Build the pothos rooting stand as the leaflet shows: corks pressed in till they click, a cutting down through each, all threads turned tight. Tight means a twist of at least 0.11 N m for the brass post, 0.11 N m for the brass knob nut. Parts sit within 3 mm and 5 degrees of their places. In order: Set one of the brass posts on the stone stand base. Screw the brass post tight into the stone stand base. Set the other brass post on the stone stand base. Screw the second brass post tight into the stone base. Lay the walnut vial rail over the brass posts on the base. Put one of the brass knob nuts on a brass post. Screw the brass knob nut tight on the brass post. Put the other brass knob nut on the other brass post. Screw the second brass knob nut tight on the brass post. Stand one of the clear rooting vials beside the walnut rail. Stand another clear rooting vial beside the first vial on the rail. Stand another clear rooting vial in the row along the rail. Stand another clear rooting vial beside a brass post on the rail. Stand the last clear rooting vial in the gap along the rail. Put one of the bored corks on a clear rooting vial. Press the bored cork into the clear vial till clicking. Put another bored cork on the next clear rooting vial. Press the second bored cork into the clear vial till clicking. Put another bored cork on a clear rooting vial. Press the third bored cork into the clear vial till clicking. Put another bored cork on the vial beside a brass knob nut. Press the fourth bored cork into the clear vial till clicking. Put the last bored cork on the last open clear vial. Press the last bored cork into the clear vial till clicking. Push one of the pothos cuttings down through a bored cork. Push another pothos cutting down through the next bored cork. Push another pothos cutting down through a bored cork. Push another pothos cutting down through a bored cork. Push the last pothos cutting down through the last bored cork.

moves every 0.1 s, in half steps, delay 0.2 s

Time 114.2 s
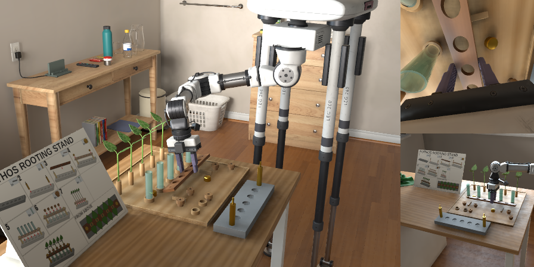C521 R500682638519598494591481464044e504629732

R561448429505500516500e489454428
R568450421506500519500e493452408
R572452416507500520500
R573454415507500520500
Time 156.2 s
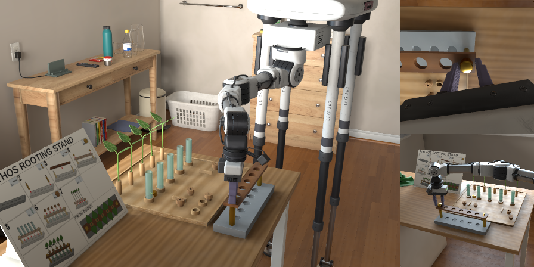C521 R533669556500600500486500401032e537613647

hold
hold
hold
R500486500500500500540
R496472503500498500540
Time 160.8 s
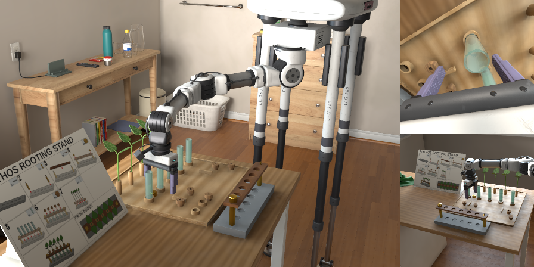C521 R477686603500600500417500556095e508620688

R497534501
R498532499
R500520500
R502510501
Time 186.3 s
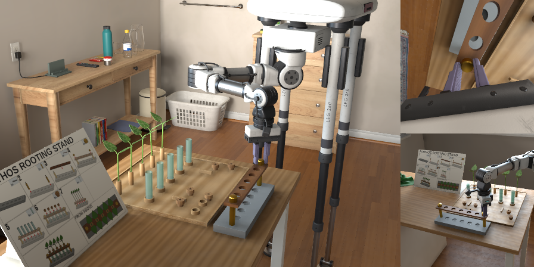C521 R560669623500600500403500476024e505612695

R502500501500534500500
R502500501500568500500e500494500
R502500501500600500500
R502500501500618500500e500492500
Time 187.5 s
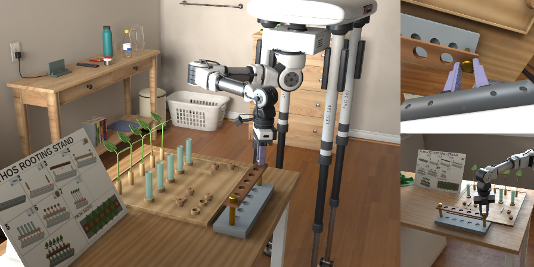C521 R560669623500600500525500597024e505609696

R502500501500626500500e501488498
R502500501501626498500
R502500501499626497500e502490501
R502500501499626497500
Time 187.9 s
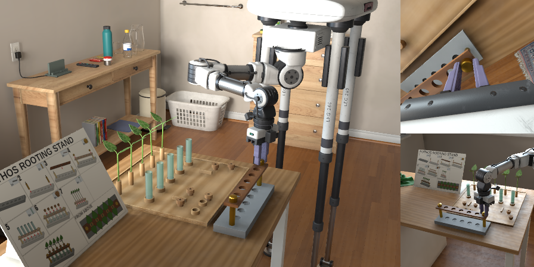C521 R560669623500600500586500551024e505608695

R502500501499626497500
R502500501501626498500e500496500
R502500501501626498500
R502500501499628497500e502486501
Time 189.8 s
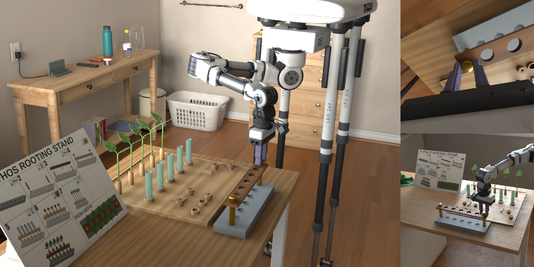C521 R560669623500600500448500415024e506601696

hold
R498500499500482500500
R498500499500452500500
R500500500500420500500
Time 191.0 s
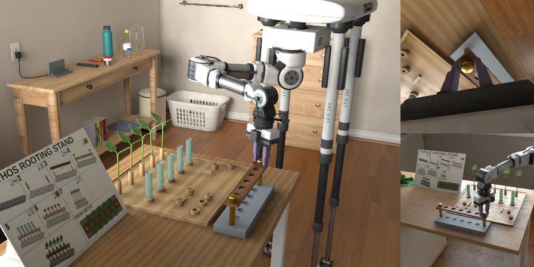C521 R560669623500600500577500436032e505606695

R500500500500384500500
R500500500499384502500
R500500500499382502500e501504498
R500500500500382500500
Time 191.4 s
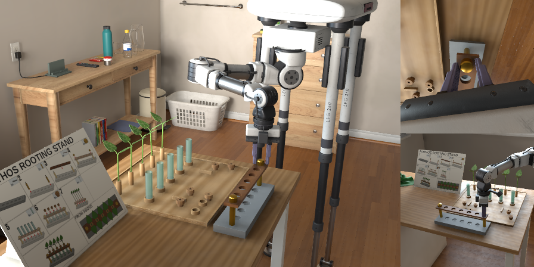C521 R560669623500600500599500513032e505608696

R500500500500382500500
R500500500500382500500e501506498
R500500500499382502500
R500500500499382502500e501500498
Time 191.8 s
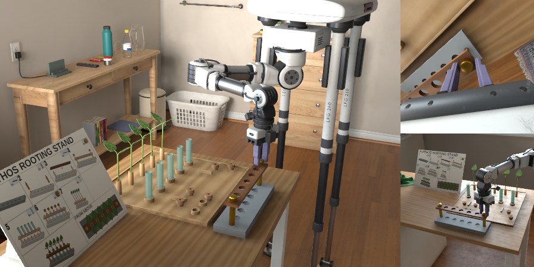C521 R560669623501600500557500582032e505609696

R500500500499382502500
R500500500502382501500
R500500500502382501500e502502496
R500500500500390500500
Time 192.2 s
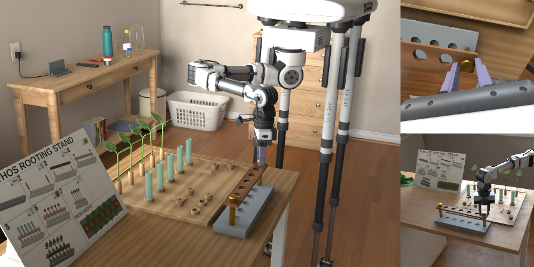C521 R560669623500600500478500598032e505610695

R500500500500404500500e497502501
R500498500500430500468
hold
R502504501500490500500
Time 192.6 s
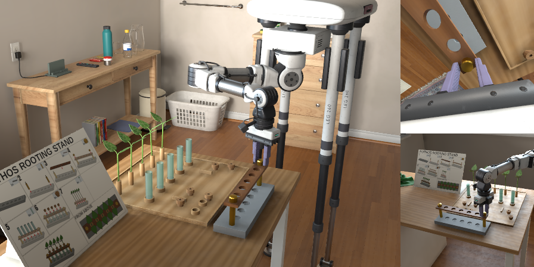C521 R560668623500600501419500559032e505610695

hold
hold
hold
R501500498498520499500
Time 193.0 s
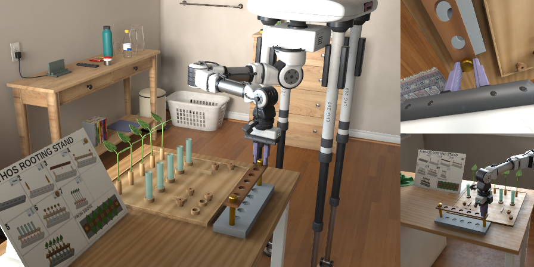C521 R560669623500600501414499551024e505611695

R501500498498552499500
R501500498498584499500e501494503
R501500498498606499500
R501500498498618499500
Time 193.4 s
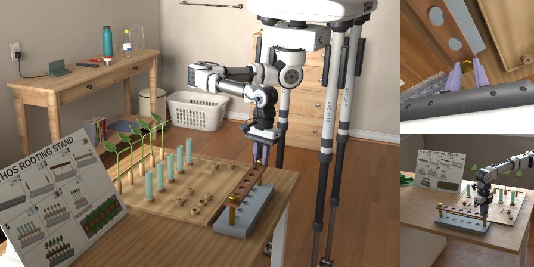C521 R560669623500600501434499575024e505610695

R500500500498622499500e498496504
R500500500498624499500e498492504
R500500500498624499500
R500500500501624498500e499494502
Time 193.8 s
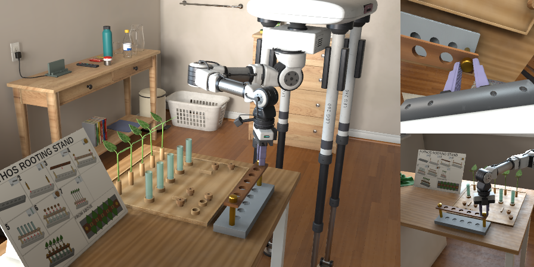C521 R560669623500600500512500599024e505609695

R500500500501622498500
R502500501500622500500e499490502
R502500501500622500500
R501500503499624497500e500492504
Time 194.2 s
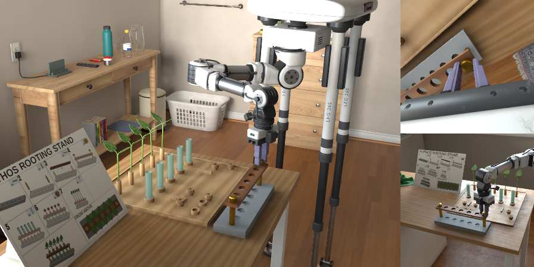C521 R560669623500600500583500555024e505608695

R501500503499624497500
R501500503501622498500e502488501
R502500501501622498500
R504500502501616498500
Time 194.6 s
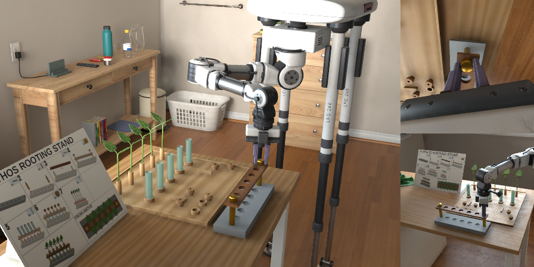C521 R560669623500600500596500473024e505606695

R504500502501602498500
R504500502499572497500e498496504
R504500502499538497500
hold
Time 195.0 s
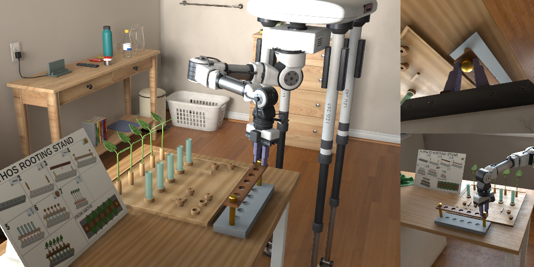C521 R560669623500600500557500418024e505605695

R502500501500504500500
hold
hold
R502500501501502498510
R502500501501502498508
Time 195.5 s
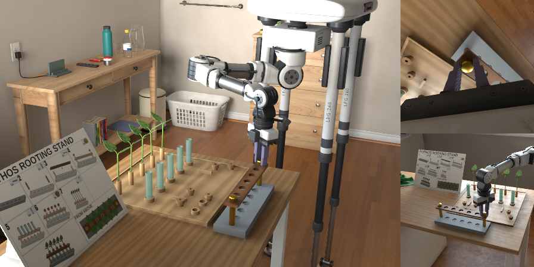C521 R560669623499600500553500415024e505605696

hold
R502500501500500500500
hold
hold
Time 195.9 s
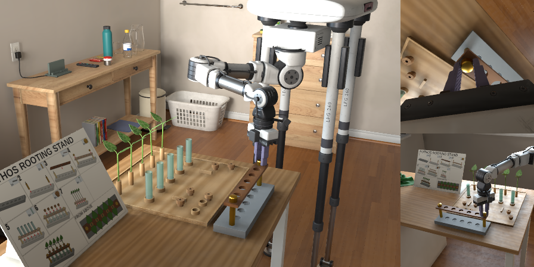C521 R560669623500600500552500415032e505605696

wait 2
R500484500500500500506
R496470500500498500500
R472464496500492500500
R444470495500478500500
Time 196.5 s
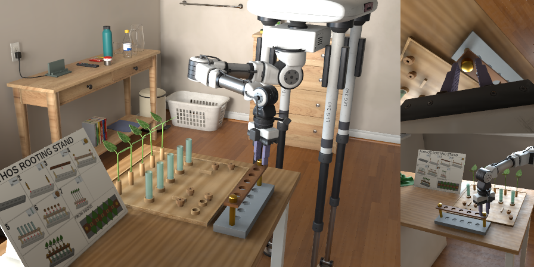C521 R560666623500600500553500415037e505604696

R411476493500448500500e492498541
R390480488500420500500e491504543
R380484490501404503500e492506539
R380488490501398503500e494510533
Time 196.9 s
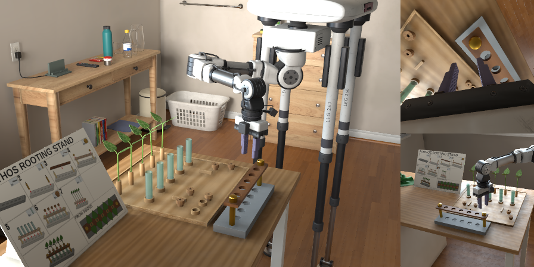C521 R544661621500600500577500436038e504603703

R376492490499394502500e496512525
R375492487500392500500e497508519
R372494488499390502500e498510508
R374496489501390503500e500504496
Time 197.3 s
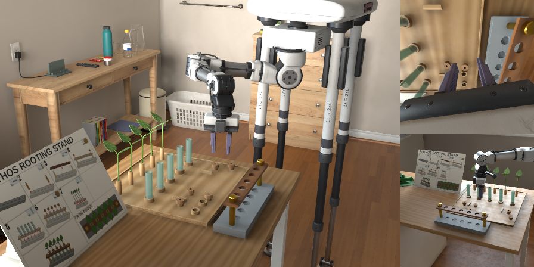C521 R519659619501600500600499504038e503605709

R376498490501394503500e501504494
R379500489499396502500e502502483
R384502487499406502500
R390508488499420502500
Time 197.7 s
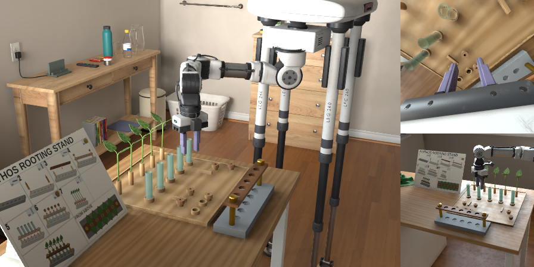C521 R494658617501600500571499571038e503607707

R416514491499446502500
R445518493498472504500
R475514496
R492506498501498503500
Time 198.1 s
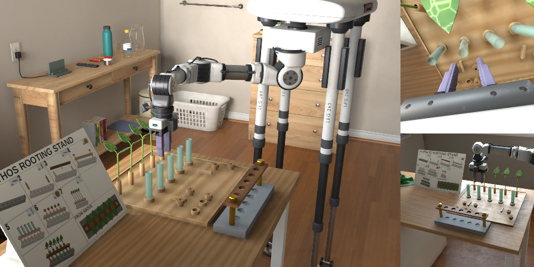C521 R476661616501600500537500593038e503609702

hold
hold
R497508501
R497520501
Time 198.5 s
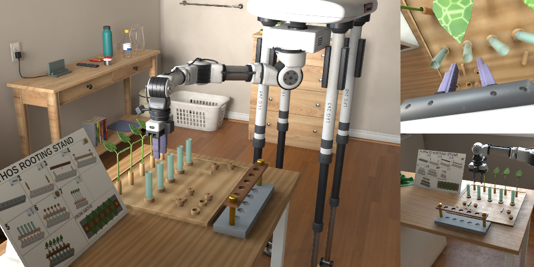C521 R475661615500600501536500593038e503609701

R497536501
R499546502e495518504
R499542502e499516506
R499530502e499508502
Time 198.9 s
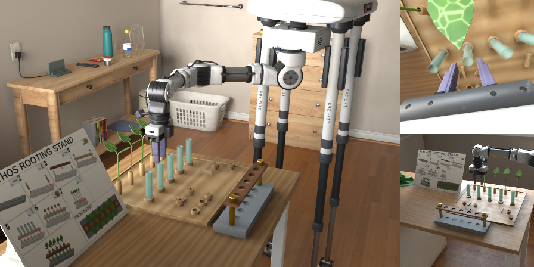C521 R475668616500600500536500593038e503612702

R500516500e500504500
Re500502500
hold
R500500500500500500479
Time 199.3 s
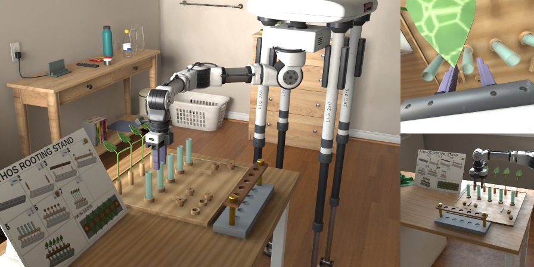C521 R475672616500600500536500593038e503613702

hold
hold
hold
hold
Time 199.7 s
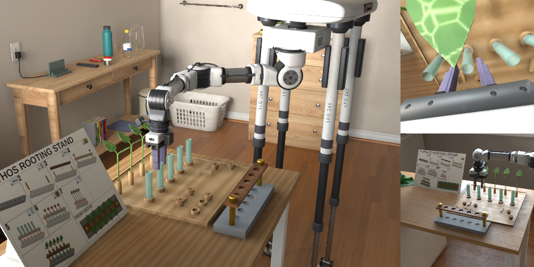C521 R475672616500600500536500593024e503614702

hold
R500500500500500500492
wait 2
R500484500
R502470496
R516456488500498500500
R532454474500494500500
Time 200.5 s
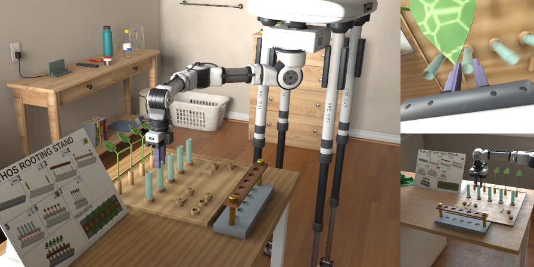C521 R475669616500600500536500593023e503612702

R558448456500486500500
R578450440500476500500e513470455
R591450429500470500500e518470442
R595452426500466500500e523472437
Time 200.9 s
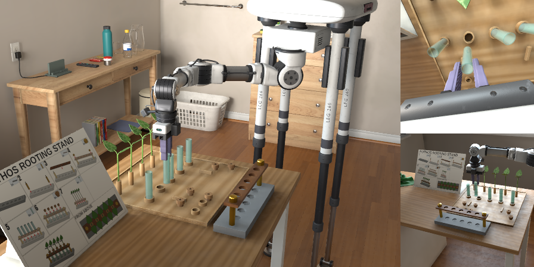C521 R485659608500600500527500596023e505608696

R597456425498466499500e525478436
R597458425500466500500e532478433
R597460425500466500500e537480422
R597460425500464500500e543482425
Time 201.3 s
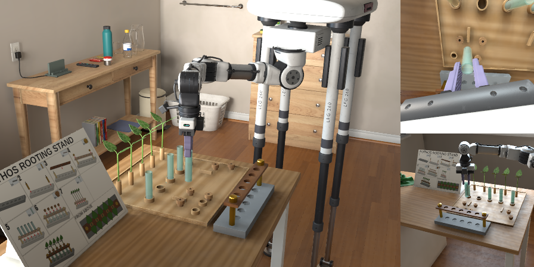C521 R504650593500600500504500600023e510602683

R595462424498466499500e548480424
R595464424500466500500e556480426
R591470429500470500500e560484428
R584480436500476500500e558490436
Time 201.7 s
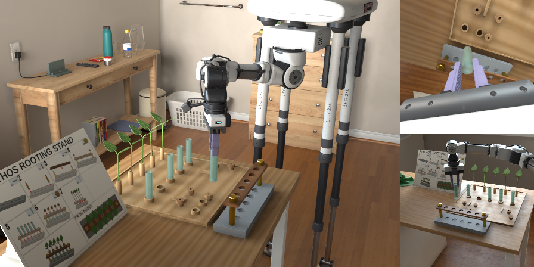C521 R524642577500600500480500598023e520598667

R561494454
R537504470498496499500
R514506487498498499500
hold
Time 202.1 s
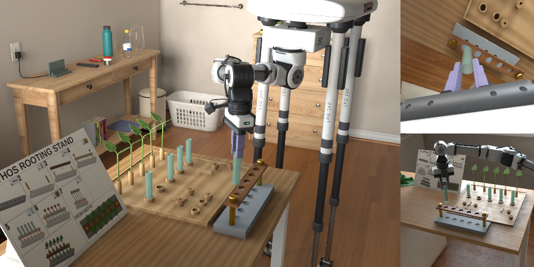C521 R537640567500600500469500595023e529597656

R500500500
hold
R500504500
R499518502
R497534501
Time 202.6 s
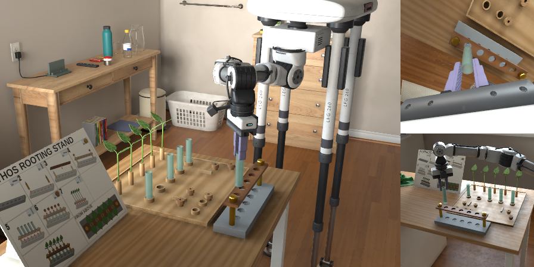C521 R537640566500600500468500595023e529598656

R497544501
R498550499
R500566500e491530504
R500582500e491532504
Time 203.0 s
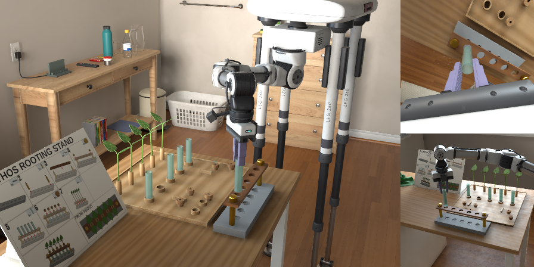C521 R537648567500600500468500595023e527602656

R500584500
R498572499
R500552500
R500534500
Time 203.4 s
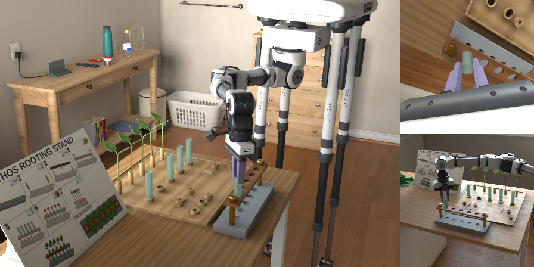C521 R537664567500600500468500595023e526610657

R500518500
hold
hold
R500502500502500501510
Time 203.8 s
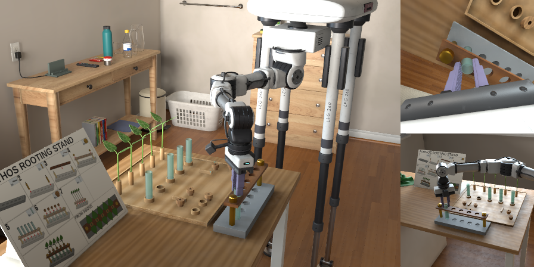C521 R537669567500600500468500595023e526612657

R500502500502500501509
hold
hold
hold
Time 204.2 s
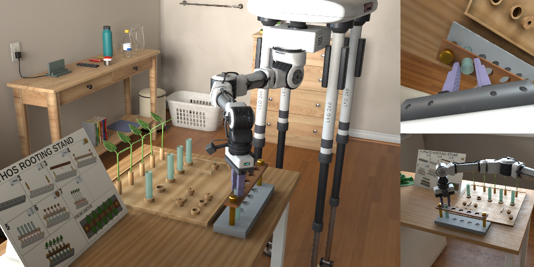C521 R537669567500600500468500595033e526612657

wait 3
R500484500
R496470503500502500506
R487462516
R472466535500504500500
